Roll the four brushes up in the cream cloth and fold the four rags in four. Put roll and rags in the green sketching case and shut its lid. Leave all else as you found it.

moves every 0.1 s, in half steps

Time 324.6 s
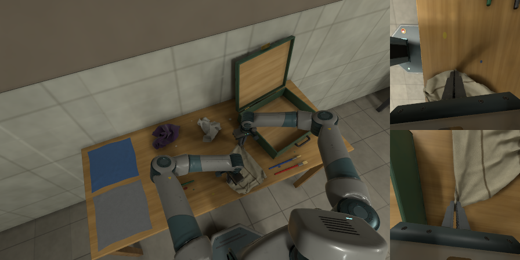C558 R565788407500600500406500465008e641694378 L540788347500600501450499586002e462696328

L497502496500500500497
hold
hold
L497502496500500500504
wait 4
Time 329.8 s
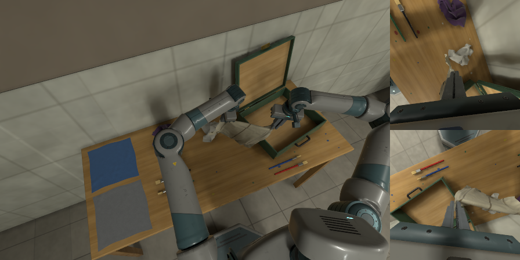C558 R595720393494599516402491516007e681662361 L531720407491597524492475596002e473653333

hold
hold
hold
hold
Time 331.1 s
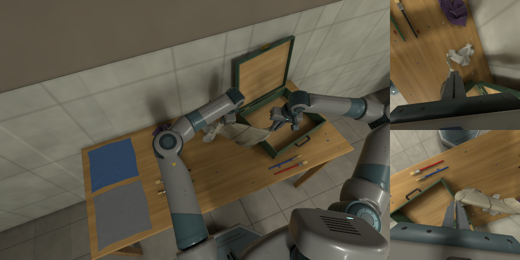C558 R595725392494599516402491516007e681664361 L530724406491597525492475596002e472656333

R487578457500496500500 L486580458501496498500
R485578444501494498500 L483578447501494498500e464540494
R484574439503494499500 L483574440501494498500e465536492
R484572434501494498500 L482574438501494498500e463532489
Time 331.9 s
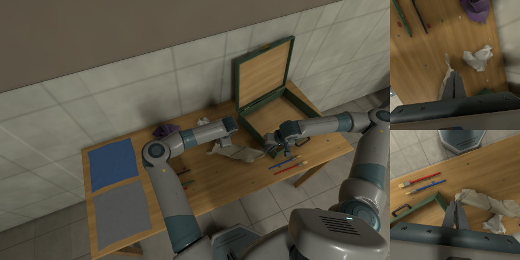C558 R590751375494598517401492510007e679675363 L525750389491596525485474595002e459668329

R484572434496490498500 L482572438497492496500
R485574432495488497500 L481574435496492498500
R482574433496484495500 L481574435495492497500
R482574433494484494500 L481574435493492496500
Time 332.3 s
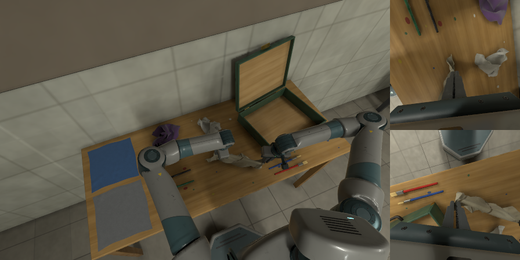C558 R588763364494599514400494503007e674682365 L523762379492597523481476595002e454676327

R484574434494484494500 L481576435491492495500
R484572434491484495500 L481574435491492495500
R485570437491482495500 L482572438491492495500e476544482
R486566442491482495500e460544515 L483568443488492493500e478542481
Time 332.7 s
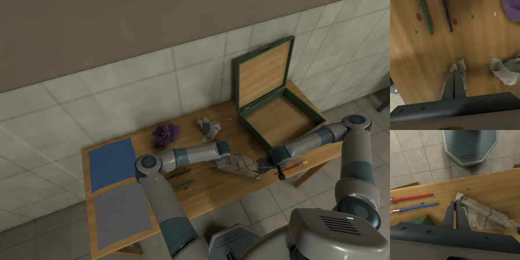C558 R585776354496599510400497494007e668691368 L520775368494598518476481595002e450684324

R488562450489482494500 L485560453482492492500
R492554461488484493500 L489554462476490489500
R492544468487486495500 L491544470475492491500
R495534477489490496500 L494534478482492492500
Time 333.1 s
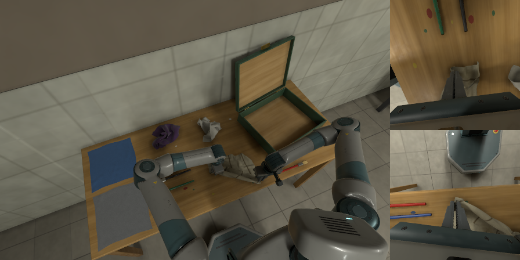C558 R584785347499600503401499485007e662697370 L518785362498600506470494595002e447691322

R497520485 L497520485489496496500
R499510490496496498500 L498508492495498497500
R500502496
hold
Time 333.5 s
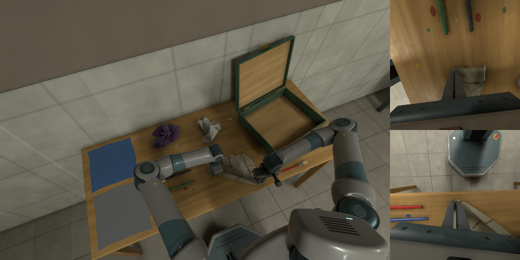C558 R583788345500600500402500482007e661698370 L518787360501600501469500595002e447693321

hold
L498500499500500500516
hold
hold
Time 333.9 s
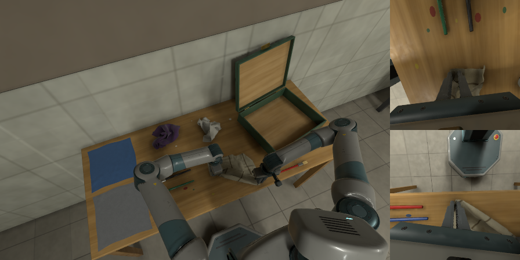C558 R583788345500600500402500482007e661698370 L518788360501600500469500595018e447693321

hold
L499498497500500500518
L499500497
hold
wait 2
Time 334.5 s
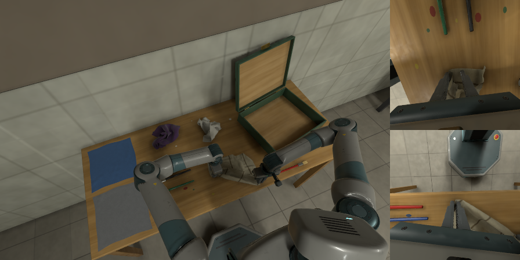C558 R583788345500600500402500482007e661698370 L518788360501600500469500595036e447693321

L499480497500498500500
L500460500500496500504
L499436502502492501500
L499426506500486500500
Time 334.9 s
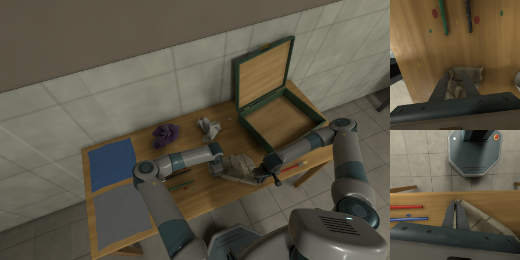C558 R583788345500600500402500482007e661698370 L518783360501600500467500594040e446690321

L503434515500478500500
L506450526500468500500
L507464533500460500500
L508470536500456500503e523482517
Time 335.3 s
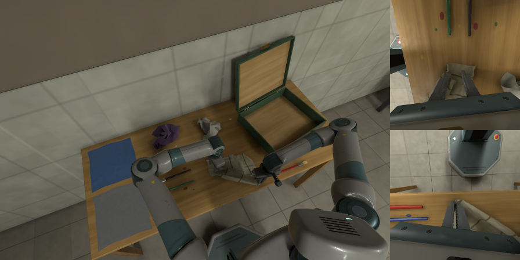C558 R583788345500600500402500482007e661698370 L518774364501600501452500588040e447686322

L508472536500456500500e522488514
L509472537500456500500e525488516
L509472537500454500500
L509474537500454500500
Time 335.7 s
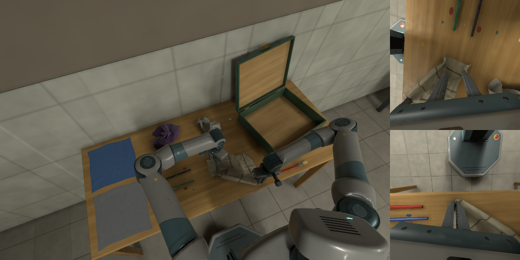C558 R583788345500600500402500482007e661698370 L520770371500600500431500573043e450683325

L509474537500454500500
L509474537500456500500
L508474536500456500500
L508472536500456500500
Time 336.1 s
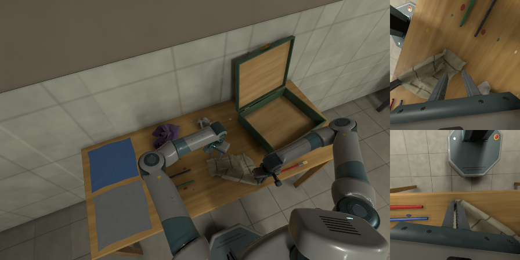C558 R583788345500600500402500482007e661698370 L521765377500600500415500552043e454682327

L508476532500462500500
L504480525502468501500
L503488515503480499500
L501492507
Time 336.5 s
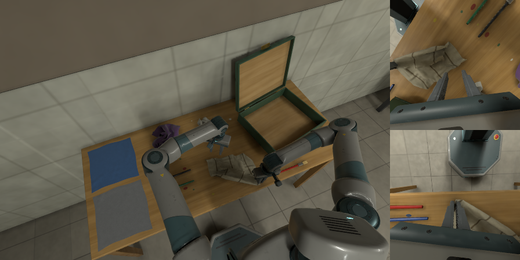C558 R583788345500600500402500482007e661698370 L523762382500600500406500535043e458681329

hold
hold
L499498497500500500500
hold
L502502492500496500500
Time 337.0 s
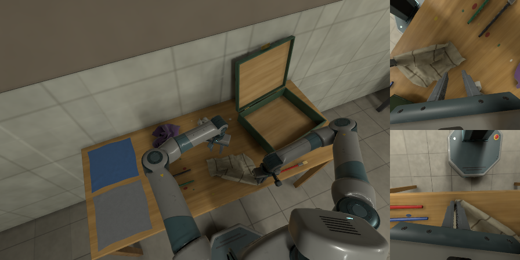C558 R583788345500600500402500482007e661698370 L523762383500600501406500533043e457681329

L507510483500488500500e504502502
L512520470500478500497
L518528459500468500500
L522534451500462500500
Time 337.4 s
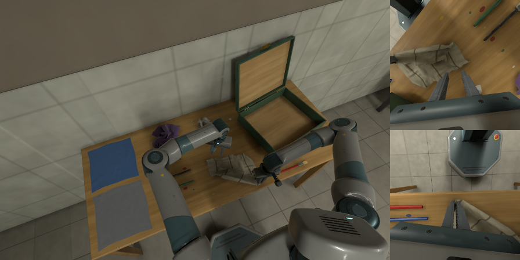C558 R583788345500600500402500482007e661698370 L524765379500600501403500524040e457682328

L524538447500458500500
L525540445500456500497
L525540445498456499500
L524542447498460499500
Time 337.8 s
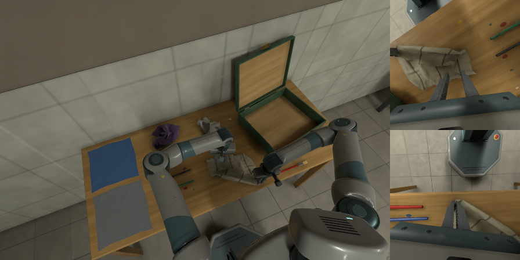C558 R583788345500600500402500482007e661698370 L529772371500600501400500499037e457686328

L522546452498466499500
L517550461500476500500e510536499
L512558470500486500500e510536499
L506554481
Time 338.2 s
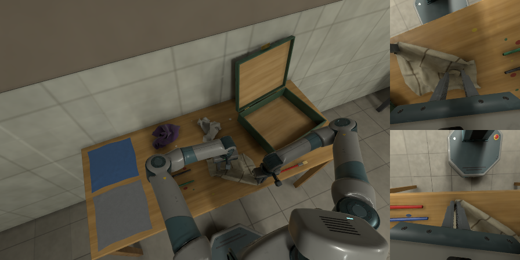C558 R583788345500600500402500482007e661698370 L532780364500600500401500483037e458692328

L503548486
L500536491
L500524496
L500514496500500500497
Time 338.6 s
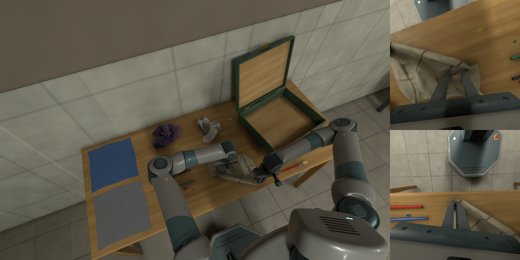C558 R583788345500600500402500482007e661698370 L533787363500600500402500482037e459697327

L499506497500500500496
hold
L498500499500500500503
hold
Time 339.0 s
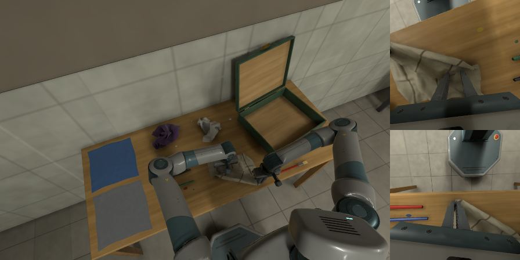C558 R583788345500600500402500482007e661698370 L533788363500600500402500482036e459697327

hold
hold
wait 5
L498500499500500500493
hold
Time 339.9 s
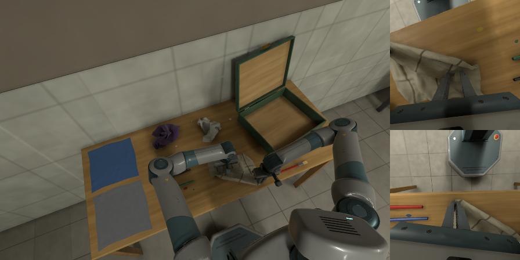C558 R583788345500600500402500482007e661698370 L532788363500600500402500482029e459697327

L499500497500500500497
hold
L499500497500500500493
hold
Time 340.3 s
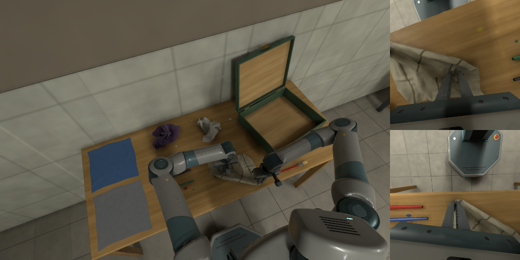C558 R583788345500600500402500482007e661698370 L532788363500600499402499482020e459697327

hold
hold
L501500498500500500493
hold
hold
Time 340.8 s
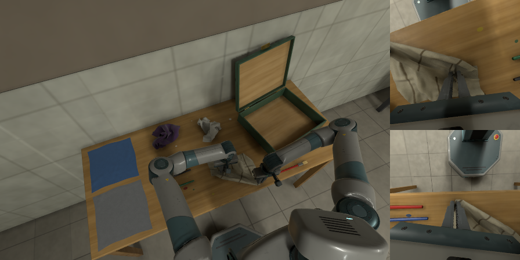C558 R583788345500600500402500482007e661698370 L533788363499600499402499482014e460697327

L499500497
L499500497501500498495
hold
L499500497501500498497
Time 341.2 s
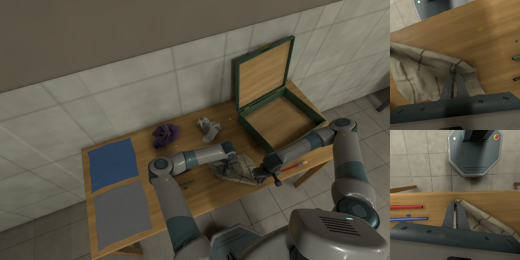C558 R583788345500600500402500482007e661698370 L533788363500600500402500482003e459697327

L499500497500500500500
L499500497500500500497
hold
hold
L498500499500500500504
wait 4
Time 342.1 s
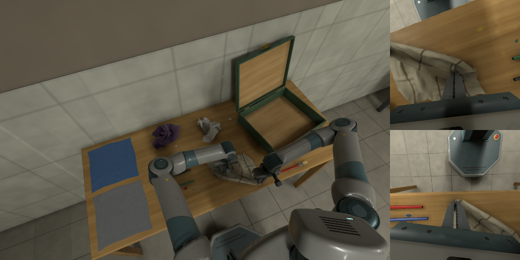C558 R583788345500600500402500482007e661698370 L533788363500600499402500482002e459697327

L497484494
L497466489
L495444484
L496430477
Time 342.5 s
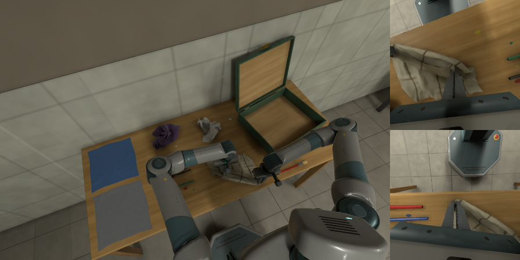C558 R583788345500600500402500482007e661698370 L532782362500600500402500482002e458695327

L495426468502500501500e479454497
L494432458504500502500e475452495
L490444444505500503500
L487454431507500504500
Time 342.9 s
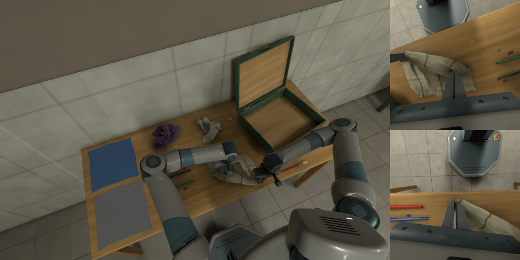C558 R583788345500600500402500482007e661698370 L531772355499600503402499482002e454687326

L489462425510500503500
L489470424510498503500
L490492422507496504500
L494512424504492502500
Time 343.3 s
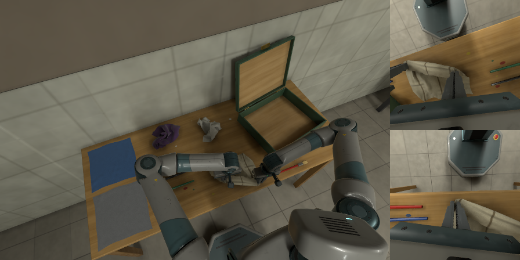C558 R583788345500600500402500482007e661698370 L530768342497600508402499481002e450685324

L494530424502490501500
L496538425500490500500
L498538433500490500500
L499532444500492500500
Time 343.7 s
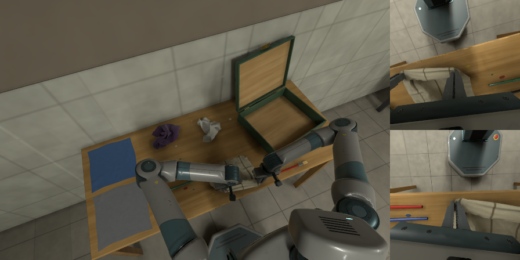C558 R583788345500600500402500482007e661698370 L530774331497600508403499475002e449691323

L497520464
L497508480
hold
hold
hold
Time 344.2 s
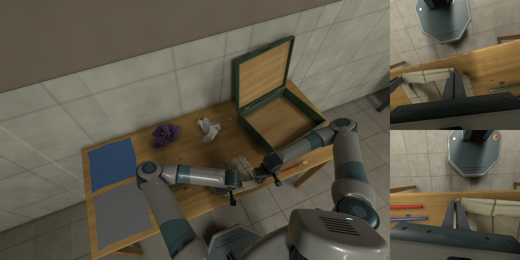C558 R583788345500600500402499482007e661698370 L530776328497600508404499474002e449694322

R498474504501496498500 L496482503497498501500e495480502
R496448511501492498500 L493466508496496500500e493470501
R493412521503486499500 L491444513492492498500e485454499
R490390526503484499500 L490430518490490497500e483448498
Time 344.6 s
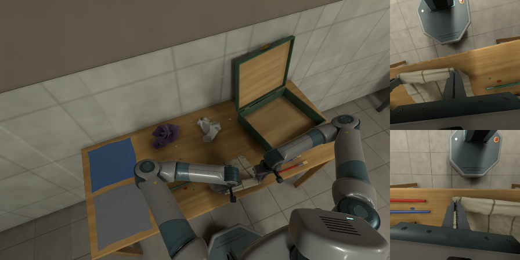C558 R582779348499600500403500477007e661694371 L529771329498600506404499471002e448690322

R489374528501480498500 L488420521491490495500e482440495
R490370526498480499500 L489414519491490495500
R491368520496484498500 L491404513490492497500
R495366509493488496500 L495394504489494496500
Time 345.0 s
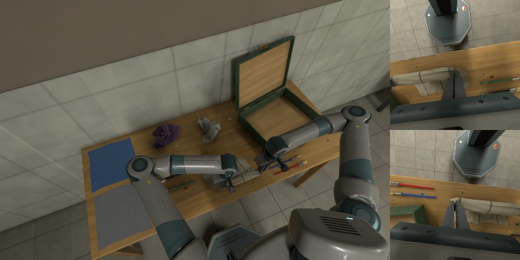C558 R581758352500600500406500467007e662679372 L527756333500600500406500466002e445680321

R500366496489494494500e497414501 L500380496485498494500
R504364489485496494500e497414496 L502372488483498493500
R505364482483500493500e501416494 L505366482482500495500
R504366480483500493500 L504368480482500495500
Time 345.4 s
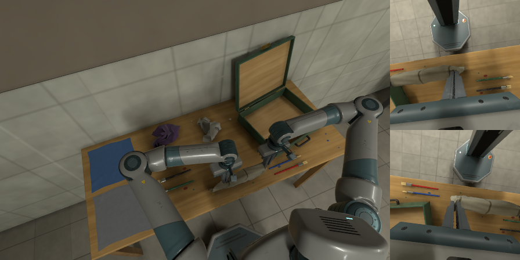C558 R581736351503600492406500465007e662665372 L528736331503600491406500465002e443668320

R507374474482500492500 L507374474482500495500
R511390467480500491500 L509390466479500493500
R517428448474500490500 L517426448474500490500
R522468435470500488500 L522468435469500490500
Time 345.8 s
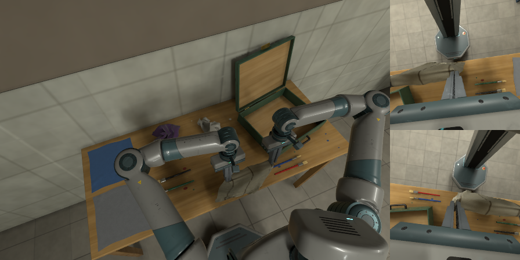C558 R584720345507598480406500466007e662656370 L530719325508598479406500465002e443659319

R519510444472498489500 L518508446474500490500
R509538471477500492500 L509538471479500493500
R497560505487500495500 L495560504487500495500
R487572532 L485574531
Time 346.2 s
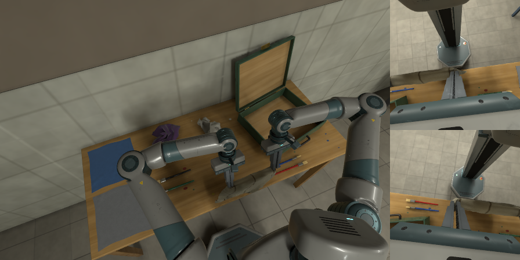C558 R585726341512594468406500465007e661660372 L532725322512594468406500465002e443665319

R479580550e481544514 L479582550
R475582562 L474584559
R473582570 L471584569
R472582576 L470582575
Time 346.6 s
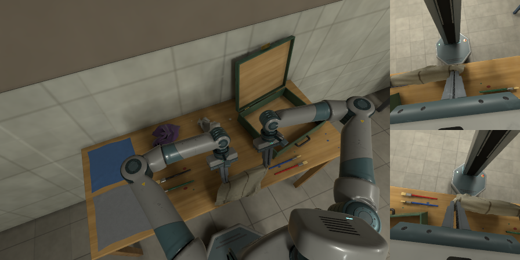C558 R581739351512594467406500465007e658668374 L528739332512594467406500465002e442675319

R471580578 L469582577
R470580579 L468582578
R472580580 L468582578e515542506
R469580581 L468580578e518540508
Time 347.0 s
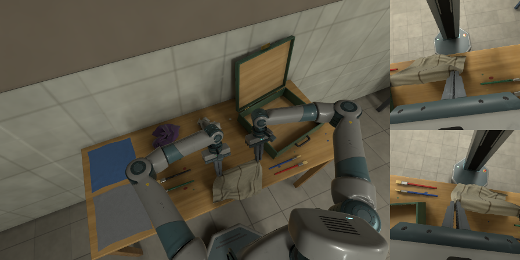C558 R576753365512594467406500465007e652675376 L523753345512594467406500465002e444684320

R472576580506500501500 L468576578505500503500e522536510
R470574579 L468572578e526536512
R472568580508500502500 L470568579508500502500e526530512
R472564580510500503500 L468566578510500503500
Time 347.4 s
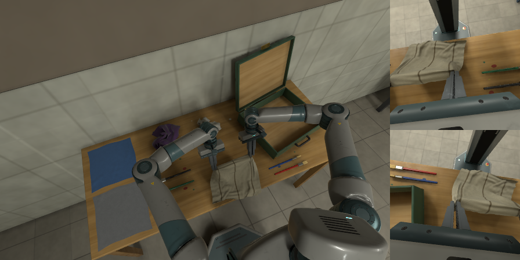C558 R571765378511594469406500466007e645682378 L518765359512594469406500465002e448689322

R472562580511500504500 L468564578511500504500
R470560579511500504500e450528509 L469562577511500504500
R470560579511498504500 L469562577511500504500
R471558578514498503500 L470560575513500505500
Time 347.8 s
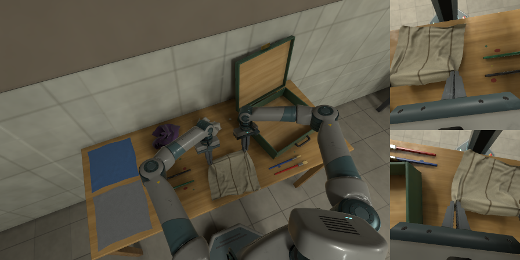C558 R566776391509596473406499465007e638687379 L513776372510596473406500465002e452694324

R476554569518500505500 L472554567517500507500
R479550559523500508500 L477550558523500508500
R483544552529500509500 L479542550528500511500
R485538544533500511500 L483538543532500513500
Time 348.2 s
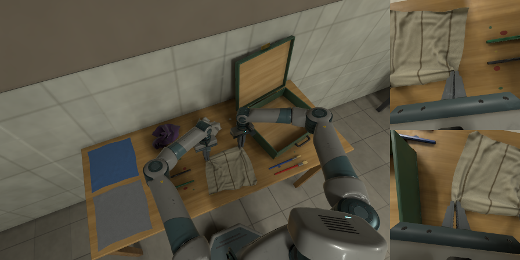C558 R563785401505599485406500465007e634691380 L509785381506599485406500465002e456698325

R488528534533500511500 L486528533532500513500e493500496
R490518522528500511500 L491520520528500511500e488498493
L494508511519500506500e489498494
R497502505511500504500 Le496500498
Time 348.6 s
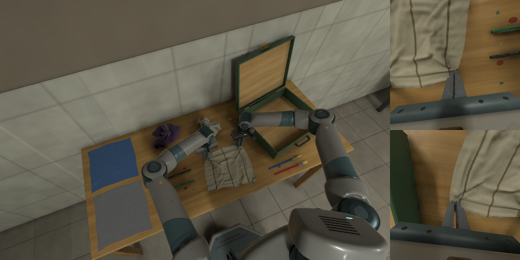C558 R561788405500600499406500465007e637692379 L508788385500600499406500465002e454698324

R499498502 L497500501
hold
hold
hold
R501498498 L497502501502500501510
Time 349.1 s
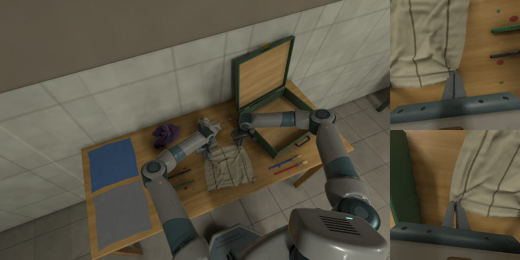C558 R561788405499600501406500465007e638692379 L508788385500600499406500465002e453697324

R503500499500500500510 L494504503502500501514
R506500501500500500508 L489502503
R510500503500500500518 L485502499500500500513
R512498502 L481502497
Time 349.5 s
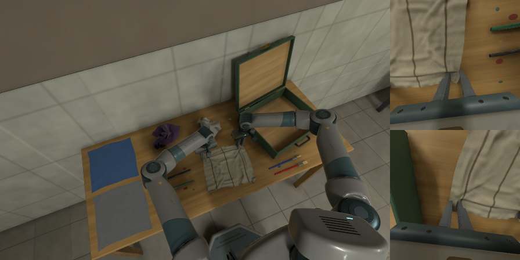C558 R562788405500600501406500465028e638692378 L506788386500600500406500465029e453697323

R512498502500500500513 L481502494500500500513
R512498502 L478500495
R511498501 L482500495
R508498502 L487500495
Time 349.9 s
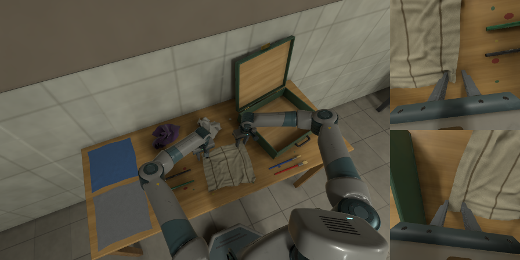C558 R564789406499600501406500465041e640692378 L503788385500600500406500465043e450697322

hold
hold
hold
R499482497e493484505 L497484496
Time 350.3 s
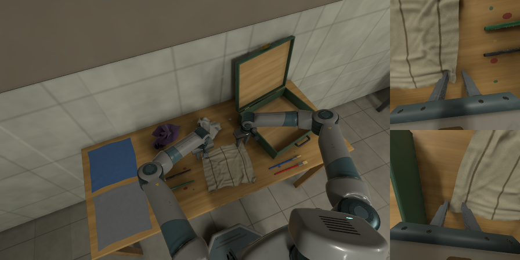C558 R565789407499600500406500465041e641692378 L502788385500600500406500465043e450697322

R500464496501500498504e497474505 L497466496
R504442493500496500500 L497444494500504500500
R508430486500490500500 L493432487500510500500
R520432472500478500500 L480438473500522500500
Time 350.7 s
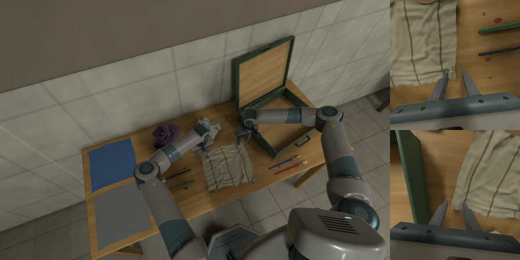C558 R566780405499600501407500462045e643687378 L502780384500600500405500468042e448694321

R530440457500468500500 L469450460500532500500e460464481
R540448449501460498500 L459462450500540500500
R541452442498456499500 L456466446498544499500
R542452441498454499500 L456468444498546499500
